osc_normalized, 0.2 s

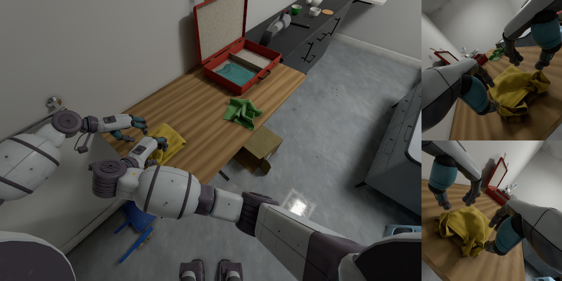R 471 222 86, 29 -16 -94, 86 -39 33, 41, tips 22 27 153, 30 89 155, 6 89 155. L 570 325 86, 19 -26 -95, -49 81 -32, 42, tips 22 -27 153, 30 -89 155, 6 -89 155. Base. Head 0 56. Camera 110 0 728, 56 0 -83, 0 -100 0

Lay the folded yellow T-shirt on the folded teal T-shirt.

[0.036, -0.030, 0.037, 0.041, 0.056, 0.001, 0.32, 0.000, 0.000, 0.000, 0.000, 0.000, 0.000, 0.000, 0.000, 0.000, 0.034, -0.028, 0.040, 0.044, 0.057, 0.001, 0.30, 0.000, 0.000, 0.000, 0.000, 0.000, 0.000, 0.000, 0.000, 0.000, 0.000, 0.000, 0.000, 0.000, 0.000]
